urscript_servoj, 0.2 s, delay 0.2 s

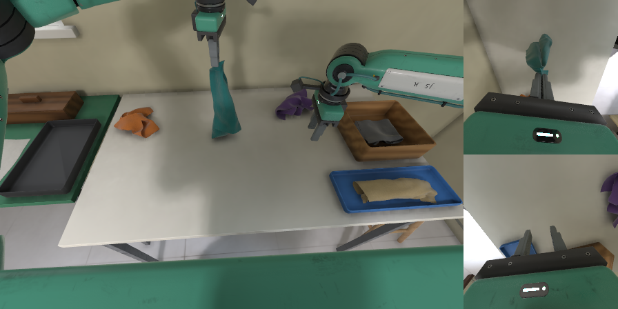R joints 102 56 -104 114 -86 83 -26, 529 -276 142, 0 1 -100, 99 -12 0, 40. L joints 111 13 -100 72 111 -92 -45, 658 14 301, 1 0 -100, -98 21 -1, 2. Torso joints 570. Head -3 53. Camera 130 -5 573, 60 -3 -80, -5 -100 0
servoj([1.7794, 0.9817, -1.8214, 1.9853, -1.4962, 1.4457, -0.4620]) # right
rq_move(162) # right
servoj([1.9440, 0.2240, -1.7381, 1.2559, 1.9328, -1.5979, -0.7791]) # left
rq_move(250) # left
set_torso([0.570])
set_head([-0.0496, 0.9227])

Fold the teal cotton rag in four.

servoj([1.7803, 0.9817, -1.8210, 1.9848, -1.4954, 1.4470, -0.4626]) # right
servoj([1.9371, 0.3490, -1.7695, 1.5306, 1.9122, -1.5113, -0.6490]) # left
rq_move(248) # left
